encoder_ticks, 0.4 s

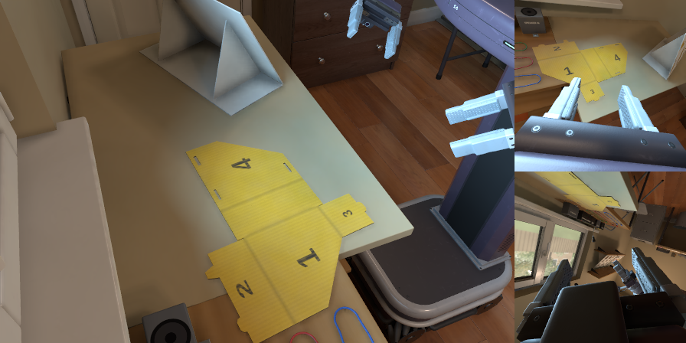R joints 63 46 40 121 -105 -61 123, 269 -186 200, 57 76 -32, -79 40 -46, 94. L joints 38 -9 65 119 -74 -56 -166, 361 194 272, 70 -47 -54, -49 -87 13, 58. Torso joints 780. Base. Camera 836 563 729, -25 -64 -73, -93 36 0
2766,2575,2500,3422,853,1349,3450,94,2475,1950,2793,3397,1201,1410,160,58,780,0,0,2048

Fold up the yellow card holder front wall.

2422,2396,2554,3458,1155,1423,3197,94,2406,2049,2695,3307,1139,1442,344,50,780,0,0,2048
